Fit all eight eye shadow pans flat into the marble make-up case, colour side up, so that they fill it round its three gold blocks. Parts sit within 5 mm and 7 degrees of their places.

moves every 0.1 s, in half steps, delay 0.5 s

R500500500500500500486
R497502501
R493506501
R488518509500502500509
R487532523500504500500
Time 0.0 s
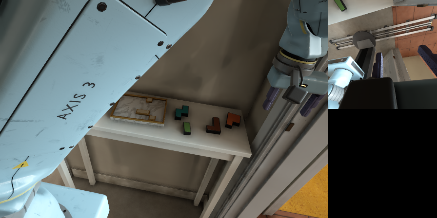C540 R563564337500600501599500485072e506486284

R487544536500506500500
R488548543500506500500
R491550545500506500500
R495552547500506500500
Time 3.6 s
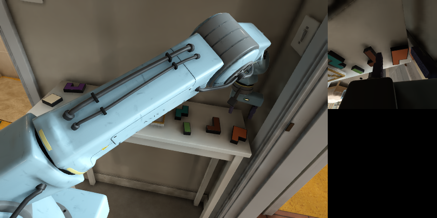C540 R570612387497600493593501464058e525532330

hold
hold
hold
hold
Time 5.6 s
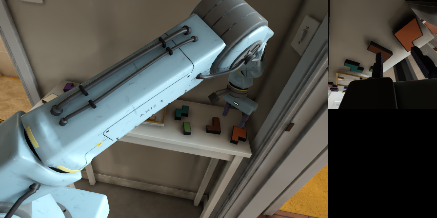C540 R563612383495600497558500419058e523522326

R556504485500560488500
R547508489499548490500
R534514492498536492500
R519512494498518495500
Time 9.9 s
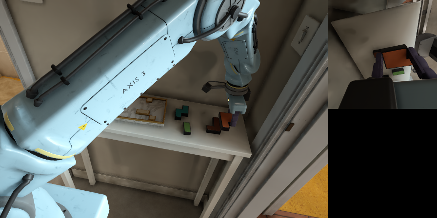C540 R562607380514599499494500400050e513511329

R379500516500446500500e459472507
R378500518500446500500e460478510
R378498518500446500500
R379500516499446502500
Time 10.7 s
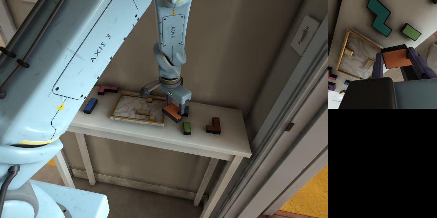C540 R509607387510599510570500428050e495494329

R408520513500458500500e473512533
R433524509500470500500
R463520505500484500500
R486512501500494500500
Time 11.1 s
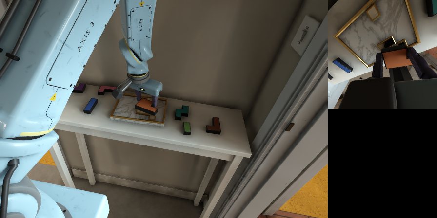C540 R482607390505599513593500462050e485491333

hold
hold
R500500500
hold
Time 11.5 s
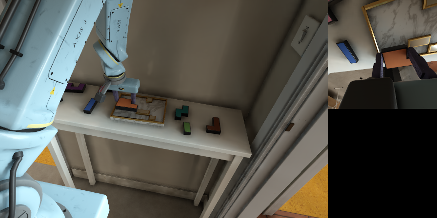C540 R464611392501599514599500490050e478493340

hold
hold
hold
hold
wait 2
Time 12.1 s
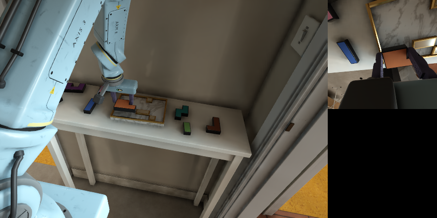C540 R463612392501599514600500491050e477494342

hold
R496504495499502502500
R493506492
R494506494
R498506499
R500506500
R500506500
R500508500
R500514500
R500514500
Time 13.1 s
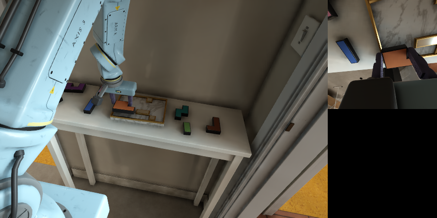C540 R462613391501599514599501490050e476494342

R500512500
R500508500
R498506499
R499504497
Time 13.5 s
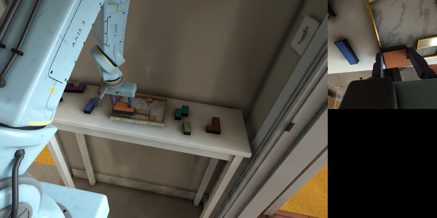C540 R462615391501599514599501490050e476495343

hold
R500500500
hold
R500500500500500500510
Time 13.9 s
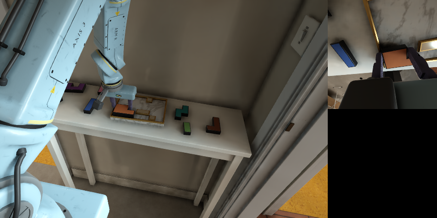C540 R462618391501599514599501490050e475496345

R497500501500500500505
hold
hold
hold
hold
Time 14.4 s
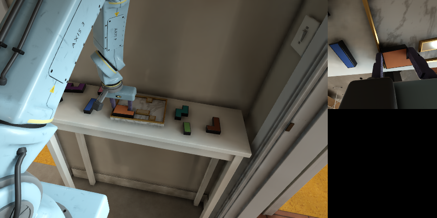C540 R462618391501599514599501490050e475497346

hold
R500490500
R499480502
R495468504
R487462516500500500477
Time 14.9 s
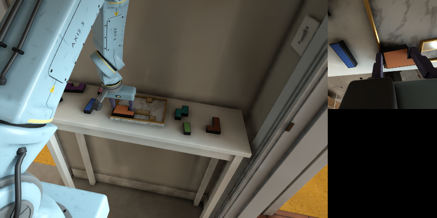C540 R462618391501599514599501490055e474497346

R465474542500496500500
R443490571500492500500
R425502591500492500500
R419508597500492500500e466554561
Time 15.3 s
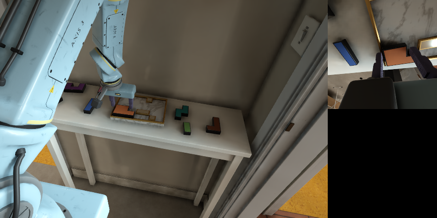C540 R461615391501599514599501490055e475495344

R429516584500492500500e468554558
R451522560501494498500e473544545
R475516532
R491510513
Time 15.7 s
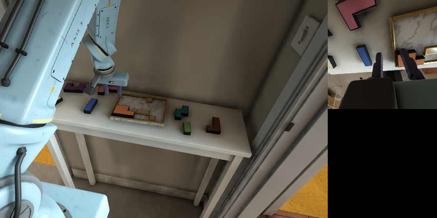C540 R452611403500599514600501493032e473496346

hold
R500500500
hold
hold
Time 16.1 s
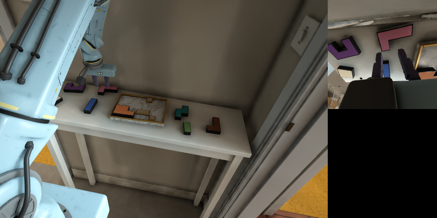C540 R439614418500599514600500498032e466507357

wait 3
R500508500
R499516497
R499524497
R499526497500502500500
R500526500
R500520500
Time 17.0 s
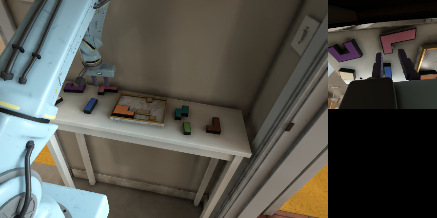C540 R438615419500599514600500498032e466508359

R500512500
R500508500
hold
hold
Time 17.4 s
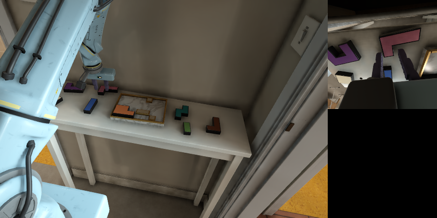C540 R438619419500599514600500498032e465510360

R500500500500500500490
hold
hold
hold
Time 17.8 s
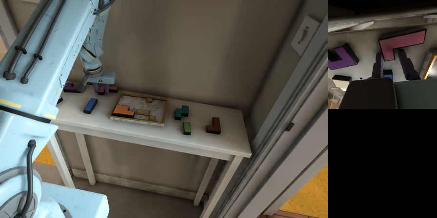C540 R438623419500599514600500497032e464512362

R500500500500500500496
hold
hold
hold
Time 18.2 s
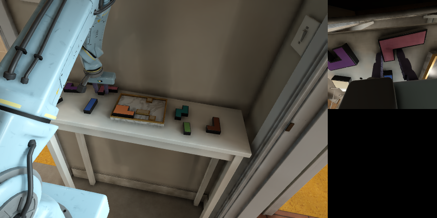C540 R438623419500599514600500497025e464512362

R498490499
R498478499
R500458500500502500500
R505442498500506500500
R519448494500522500500
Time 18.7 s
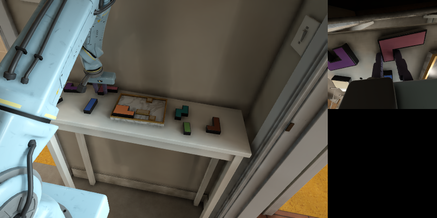C540 R438623419500599514600500497024e464512362

R534466489500542500500
R547484485500562500500
R556494481500578500500e497482485
R563500477500584500500
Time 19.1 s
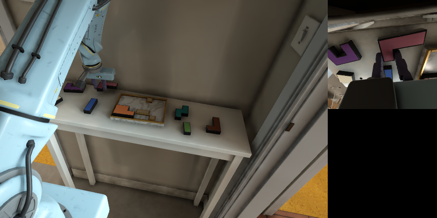C540 R438616419500599514600500496024e464509360

R565502477500584500500
R564498478500586500500
R563498477500584500500
R561502476500582500500
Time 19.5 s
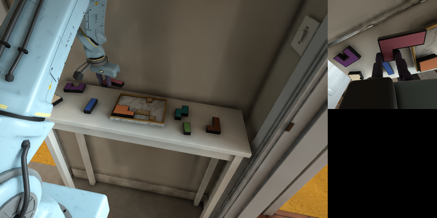C540 R446610416505599513592500461024e464502355

R558506477500580500500
R548512483500564500500
R535518487500548500500
R518516492500526500500
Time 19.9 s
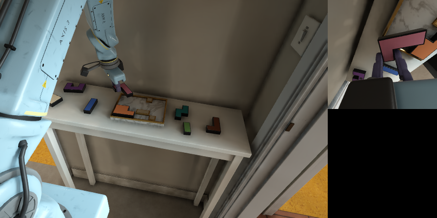C540 R460610411512599507550500413024e463500352

R505510498500510500500e507508504
Re508504502
R500500500
hold
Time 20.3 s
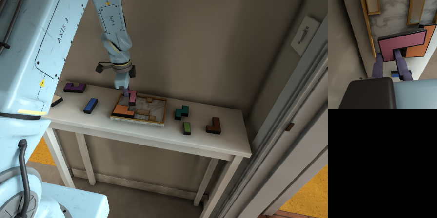C540 R472612407514599500499500400024e463500352

hold
hold
hold
hold
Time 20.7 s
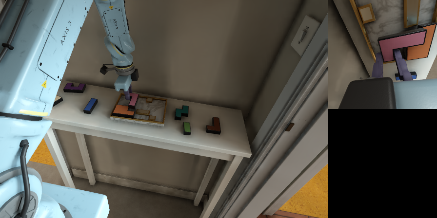C540 R473614406513599499490500401024e464501353

R501504498498498499500
R502506496
R501508498
R500510500
R500514500
R497514501
R498514499
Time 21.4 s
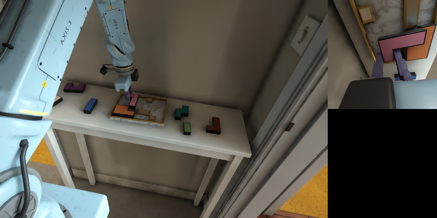C540 R473614406514599498491500400024e464501354

R500514500
R500510500
R500506500
hold
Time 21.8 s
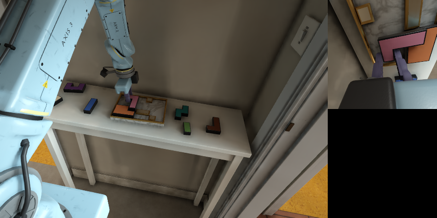C540 R473617406514599498491500400024e464503355

hold
R501502503500500500510
R501502503500500500505
hold
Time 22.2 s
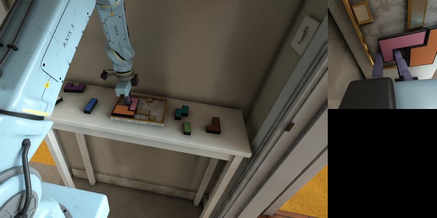C540 R473619406514599498491500400024e464504356

hold
hold
hold
R500490500
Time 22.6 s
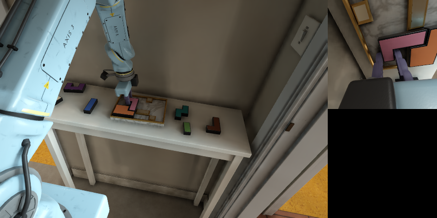C540 R473620406514599498491500400028e464505356

R500478500
R497460501500496500500
R489450503500490500503
R466462511500472500500
R443480521500452500500
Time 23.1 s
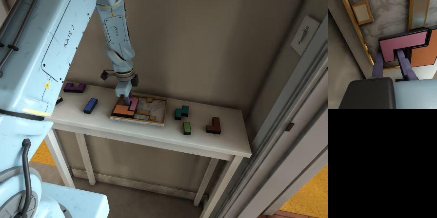C540 R473620406514599498491500400029e464505356

R421494532500434500500
R407498536500420500500
R402500537500414500500e485514515
R399502538500414500500
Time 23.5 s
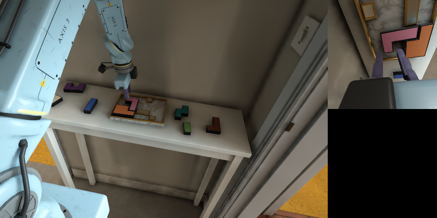C540 R471611407514599499497500400032e463500353

R402502537500416500500
R400502536500414500500
R398506535500414500500
R404512534500420500500
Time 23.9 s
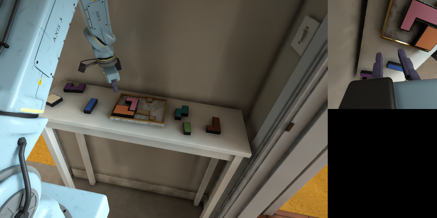C540 R454609413512599506548500412032e459500353

R421520527499434502500
R444524519499452502500
R472520510500472500500
R489512503
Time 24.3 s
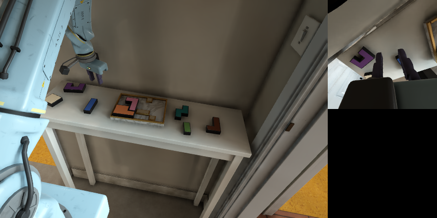C540 R432610421506599513591500459032e455504358

R499504502
hold
hold
hold
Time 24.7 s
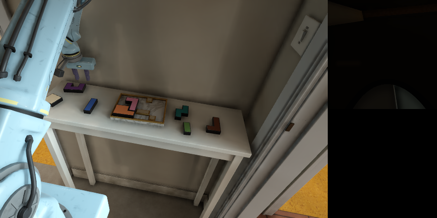C540 R416614426499599513600500502032e452513364

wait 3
R499508497e508506502
R498516495e506510506
R499524497e501512507
R498526499501500503500
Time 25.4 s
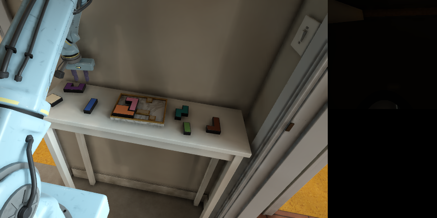C540 R416615427499599513600500504032e451514365

R498524499
R501520498500500500500
R500514500
R500508500
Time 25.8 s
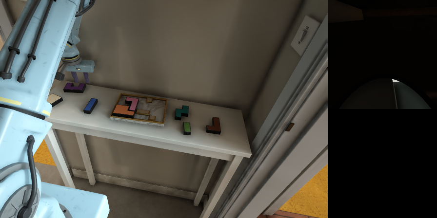C540 R416617426499599513600500504032e452515365

R500504500
hold
hold
R500498500500500500490
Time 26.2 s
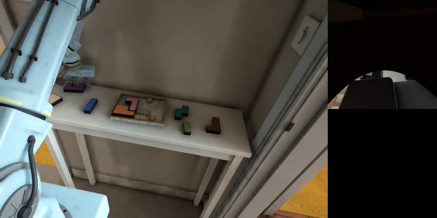C540 R416622426499599514600501504032e452518367

hold
hold
R500500500500500500496
hold
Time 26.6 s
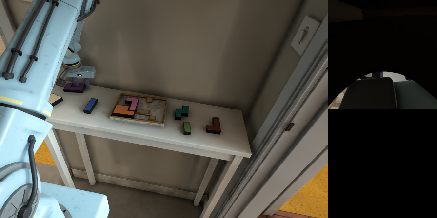C540 R416623426499599514600501504032e451519367

hold
hold
hold
R500492500
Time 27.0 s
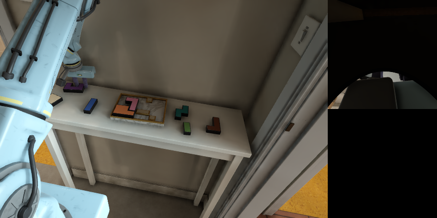C540 R416623426499599514600501504025e451519367

R500484500500502500500
R503480495500510500500
R508484486500520500500
R515490472500540500500
R521498461500558500500
R521508461498558499500
R516512470498546499500
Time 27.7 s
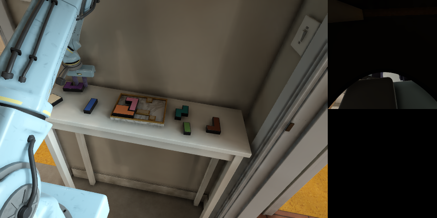C540 R416621426499599514600501504024e451518367

R510510482500528500500
R505508491500510500500
R501508498
R500510500
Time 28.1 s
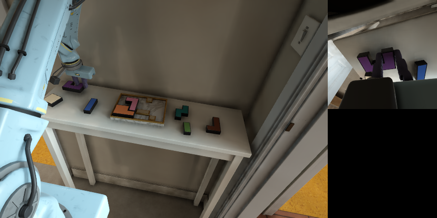C540 R419619420503599514597501475024e448511363

R500508500
hold
R500502500
hold
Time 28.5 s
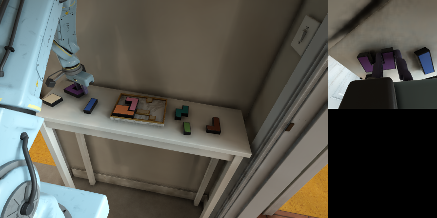C540 R421621416506599512589500454024e445510362

hold
R499502502500500500510
R497502501500500500505
hold
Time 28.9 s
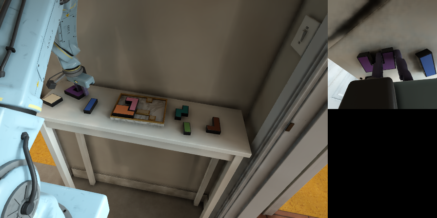C540 R421623416506599512589500454024e445511363

hold
hold
hold
hold
R499490502
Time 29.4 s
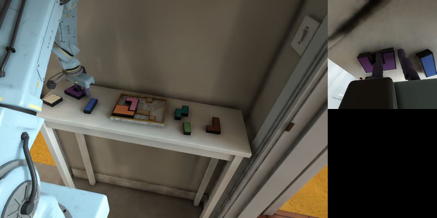C540 R421623416506599512589500454033e445511363

R499478502
R500460500500498500500
R498448499500494500529e518472480
R493456496497476501500
R487478495495456502500
R481492497495438502500
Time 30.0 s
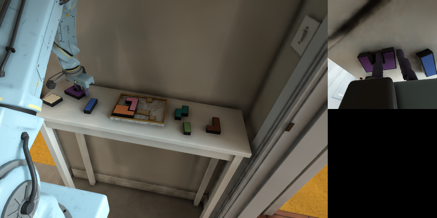C540 R421622416506599512589500454029e445510363

R478498495495426502500
R476500494493422501500
R477502492492420498500
R475502491492418498500
